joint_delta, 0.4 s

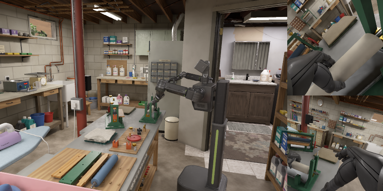R joints 141 81 -125 112 -68 44 -158, 502 -274 324, 13 52 -84, 95 18 26, 81, tips 13 -10 103, 18 89 104, 3 90 105, -11 90 102, -24 88 86. L joints 106 14 -123 93 63 -63 103, 581 32 87, 0 1 -100, -98 -20 0, 41, tips 13 -12 104, 17 -66 105, 3 -66 105, -10 -66 102, -23 -62 92. Torso joints 674. Base. Camera -339 1871 667, 47 -86 -20, -87 -49 2

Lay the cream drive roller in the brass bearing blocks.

L495499500496495502499485t499463487i499521495m500512497r500504499l500502500 B500500500
